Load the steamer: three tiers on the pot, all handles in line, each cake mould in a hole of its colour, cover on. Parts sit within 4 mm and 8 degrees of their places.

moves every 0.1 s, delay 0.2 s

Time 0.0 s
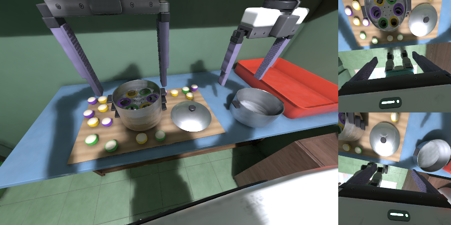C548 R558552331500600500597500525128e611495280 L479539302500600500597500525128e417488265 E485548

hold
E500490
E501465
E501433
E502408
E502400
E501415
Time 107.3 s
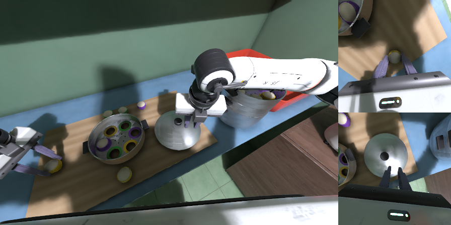C550 R521594312502598520600500493024e595535299 L390615279500600500490500401046e363540210 E496550

R501500500 L527475526
L533476531
L535480534
L536484535e509474551
L537487536e514473550
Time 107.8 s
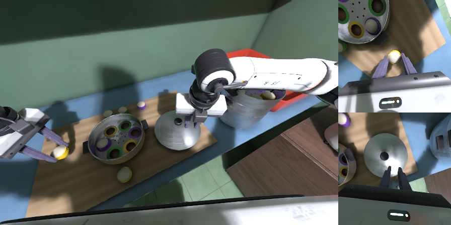C550 R521594311502598520600500493024e595535299 L402602291500600499490499401046e363531231 E496550

L537490536
L537494534
L532497530
L526498525
L518499518
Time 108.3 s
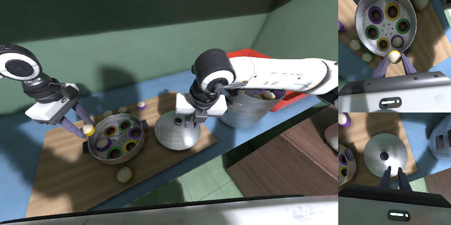C550 R521594311502598521600500493024e595535299 L423596311500600499490499401046e374520258 E496550

L512500512
L506500506
hold
hold
hold
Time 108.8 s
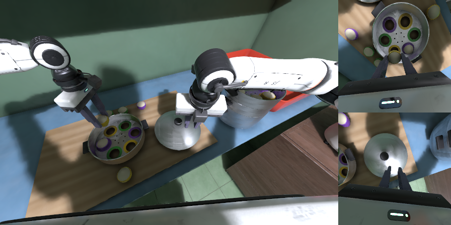C550 R521594311502598521600500493024e595535299 L430596318500600499490499401046e378519265 E496550

hold
L500511500
L500524500
L500533500e501508504
L500535500501500500500
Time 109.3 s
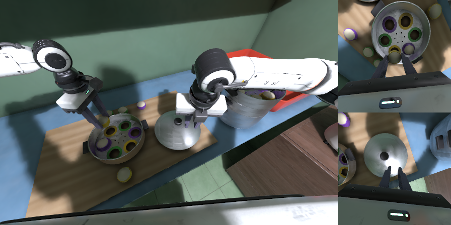C550 R521594311502598520600500493024e595535299 L430601318500600499490499401046e378521266 E496550

L500529500
L500520499500500500511
L500509500
hold
hold
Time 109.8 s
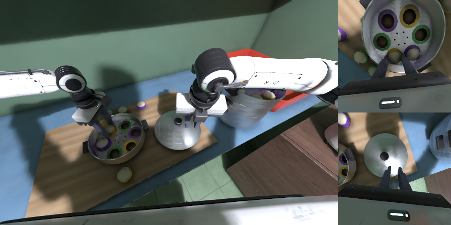C550 R521594311502598520600500493024e595535299 L430614318500600499490499401046e379525268 E496550

L500500500
hold
L500498500
L500490500
L501479500500500500505
L501467501
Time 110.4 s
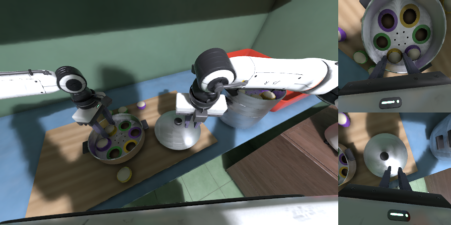C550 R521594311502598520600500493024e595535299 L430613318500600500490500401057e379524267 E496550

L503459504500499500500e502483498
L513465517500498500500e513482511
R500500500 L523476530500496500500
L528489538499495500500
L530497540500495500500
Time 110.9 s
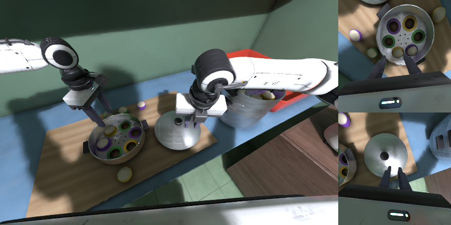C550 R521594311502598521600500493024e595535299 L436595325500600500493500400062e384517272 E496550

L530502541501495500500
L530505541501495500500e542504530
L530509540501496500500e544507527
L527512537501496500500e543513524
L522515531501496500500e537513517
